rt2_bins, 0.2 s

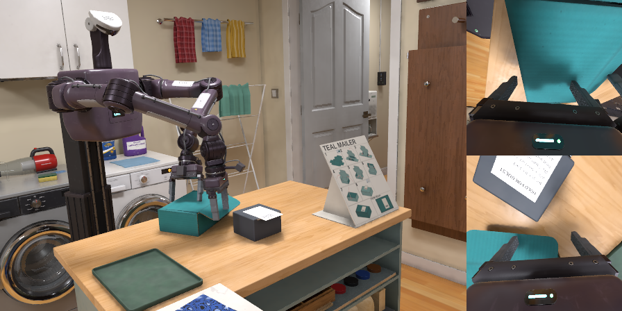R 605 -108 929, 8 -2 -100, 21 -98 4, 110. L 430 -53 940, 10 -38 -92, 99 0 11, 110. Base. Camera 1215 -1203 1366, -44 88 -20, 90 44 -5

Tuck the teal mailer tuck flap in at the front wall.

0 121 127 109 128 134 128 0 127 127 129 127 124 128 0 128 128 128
